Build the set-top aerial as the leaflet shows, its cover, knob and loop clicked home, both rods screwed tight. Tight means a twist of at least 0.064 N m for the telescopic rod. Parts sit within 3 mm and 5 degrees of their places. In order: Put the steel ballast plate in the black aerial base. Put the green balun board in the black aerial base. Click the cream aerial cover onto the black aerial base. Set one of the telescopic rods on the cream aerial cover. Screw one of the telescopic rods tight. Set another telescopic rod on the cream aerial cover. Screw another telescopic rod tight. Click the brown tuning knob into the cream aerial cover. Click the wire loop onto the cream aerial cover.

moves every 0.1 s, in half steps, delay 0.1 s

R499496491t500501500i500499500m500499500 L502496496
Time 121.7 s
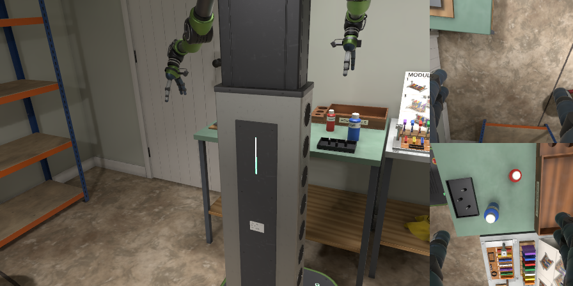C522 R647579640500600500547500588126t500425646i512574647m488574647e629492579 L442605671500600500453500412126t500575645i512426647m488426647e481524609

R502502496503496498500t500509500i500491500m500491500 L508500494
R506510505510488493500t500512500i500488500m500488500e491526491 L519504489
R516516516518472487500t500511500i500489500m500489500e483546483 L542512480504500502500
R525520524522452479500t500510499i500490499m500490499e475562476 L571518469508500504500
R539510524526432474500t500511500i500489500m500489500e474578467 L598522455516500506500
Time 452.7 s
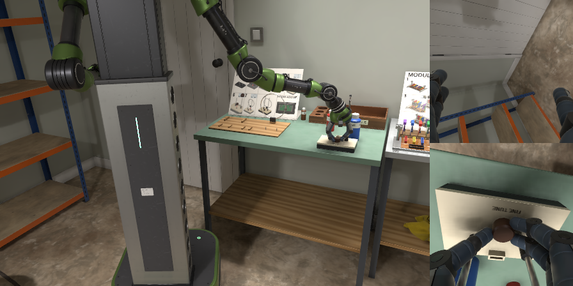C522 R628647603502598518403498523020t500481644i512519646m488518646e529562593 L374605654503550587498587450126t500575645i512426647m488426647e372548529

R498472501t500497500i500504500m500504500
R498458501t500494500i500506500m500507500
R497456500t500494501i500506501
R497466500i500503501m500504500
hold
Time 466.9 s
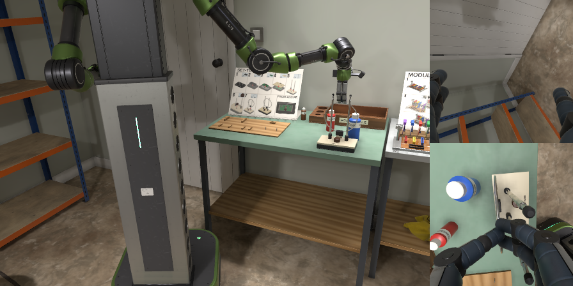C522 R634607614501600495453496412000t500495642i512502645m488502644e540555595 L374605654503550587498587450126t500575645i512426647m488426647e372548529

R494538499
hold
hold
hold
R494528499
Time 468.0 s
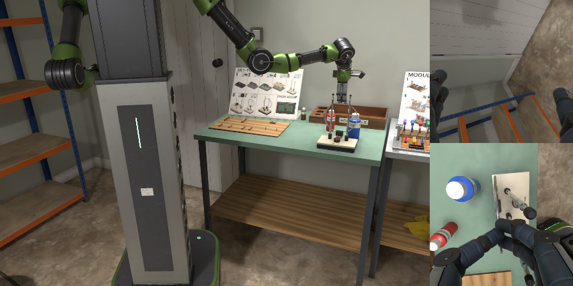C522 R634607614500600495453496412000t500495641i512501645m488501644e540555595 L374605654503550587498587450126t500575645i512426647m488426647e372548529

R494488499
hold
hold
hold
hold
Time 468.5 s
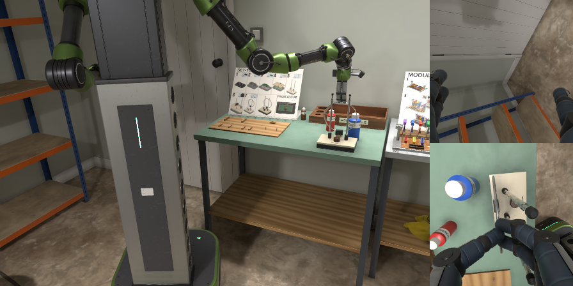C522 R634606614500600495453496412000t500495641i512501645m488501644e539556595 L374604654503550587498587450126t500575645i512426647m488426647e373548529

R500496500
R498498501
R497500500
R497500500
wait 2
Rt500524483i500479486m500482488
R497496500t500510494i500494495m500496496
R497494500t500491502i500513500m500513501
R497490500t500483504i500519502m500519503
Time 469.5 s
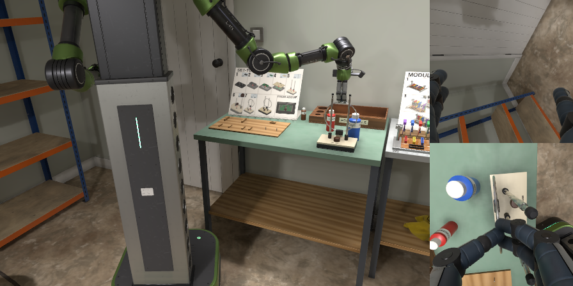C522 R634607614500600495453496412000t500495641i512501645m488501644e539555595 L374605654503550587498587450126t500575645i512426647m488426647e372548529

R497488500t500482505i500519503
R496486498t500487503i500512502m500511502
R497482500t500496501
R499476498
R500472500
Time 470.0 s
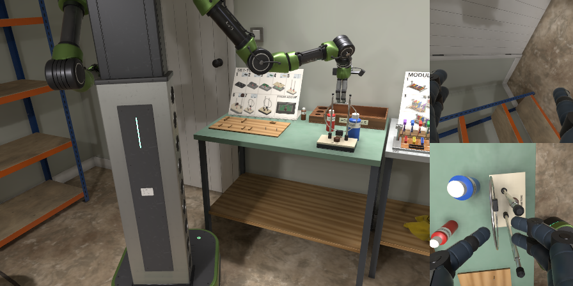C522 R634604614500600495453496412026t500477646i512521647m488520646e539555595 L374605654503550587498587450126t500575645i512426647m488426647e372548529

R498466501
R497458500
R497448500
R497450500
R498458501
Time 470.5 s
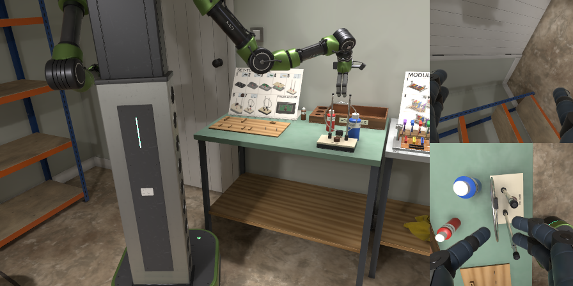C522 R634597614500600495453496412026t500478646i512521647m488521646e540555595 L374605654503550587498587450126t500575645i512426647m488426647e372548529

R498474501
hold
R497494500
hold
hold
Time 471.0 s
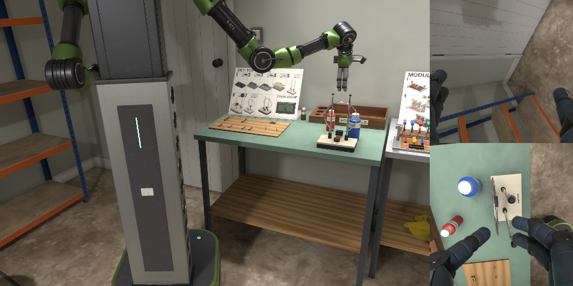C522 R634592614500600495453496412026t500478646i512521647m488521646e541554595 L374605654503550587498587450126t500575645i512426647m488426647e372548529

hold
R486496498t500492500i500508500m500509500
R472494495t500483500i500517500m500517500
R444488490m500516500
R419480486
R391474481
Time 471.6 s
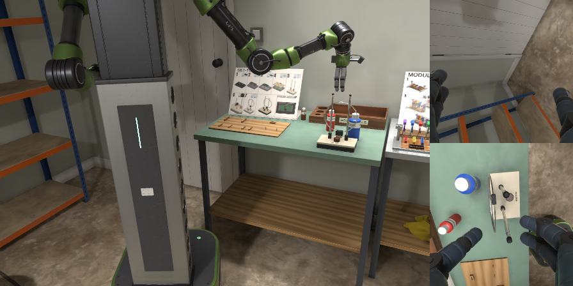C522 R630591614500600495453496412052t500465646i512534647m488533647e538556595 L374605654503550587498587450126t500575645i512426647m488426647e372548529

R377472479
R376472480
R387476482
R412480486
R440488491
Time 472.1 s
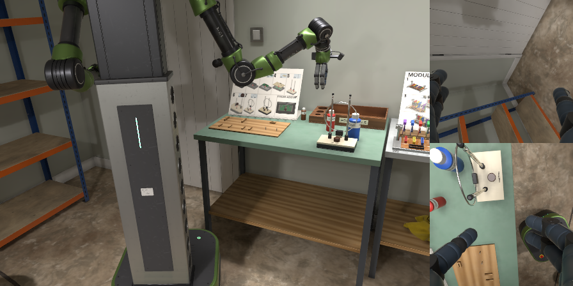C522 R607586610501600495453496412060t500461646i512538647m488538646e520566593 L374605654503550587498587450126t500575645i512426647m488426647e372548529

R467492494
R484496499
hold
hold
hold
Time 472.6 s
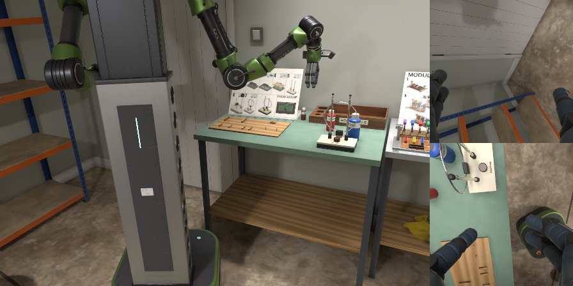C522 R599584609500600495453496412060t500461646i512538647m488538646e515569593 L374605654503550587498587450126t500575645i512426647m488426647e372548529

hold
hold
hold
hold
hold
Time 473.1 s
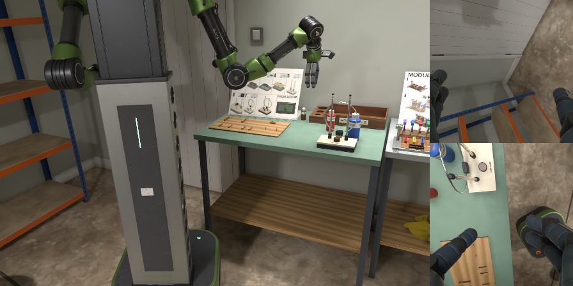C522 R599584609500600495453496412060t500461646i512538647m488538646e515569593 L374605654503550587498587450126t500575645i512426647m488426647e372548529

hold
